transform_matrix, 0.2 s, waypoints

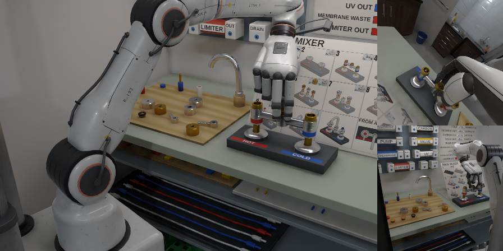R 587 -126 123, -2 -2 -100, -86 -50 3, 22, tips 21 45 176, 34 88 178, 9 89 178, -14 61 80, -31 60 72. Base. Camera -274 -738 587, 59 68 -43, 74 -67 -4
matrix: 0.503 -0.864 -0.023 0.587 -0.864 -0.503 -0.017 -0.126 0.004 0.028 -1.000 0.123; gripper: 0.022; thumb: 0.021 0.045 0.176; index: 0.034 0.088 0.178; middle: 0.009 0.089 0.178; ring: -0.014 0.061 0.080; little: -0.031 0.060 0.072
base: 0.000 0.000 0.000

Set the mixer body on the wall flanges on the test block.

matrix: 0.511 -0.859 -0.029 0.586 -0.859 -0.511 0.005 -0.125 -0.019 0.022 -1.000 0.102; gripper: 0.008; thumb: 0.024 0.077 0.164; index: 0.031 0.070 0.172; middle: 0.008 0.072 0.171; ring: -0.014 0.062 0.079; little: -0.031 0.059 0.073
